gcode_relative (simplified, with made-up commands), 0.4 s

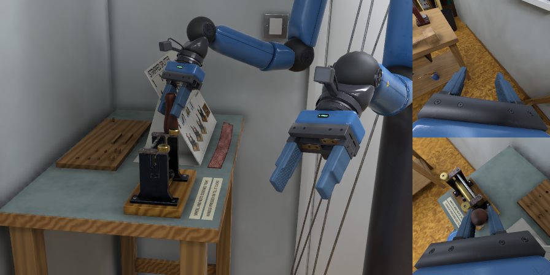R 540 -34 188, 43 39 -81, 66 -75 0, 30. L 432 532 231, 61 55 -57, 55 -81 -18, 66. Base. Camera 701 1122 514, -20 -92 -32, -98 21 1

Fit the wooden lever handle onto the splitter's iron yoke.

T1 G91 G1 X0.5 Y0.5 Z-0.9 A0.1 B-0.1 C-0.1 S51.3
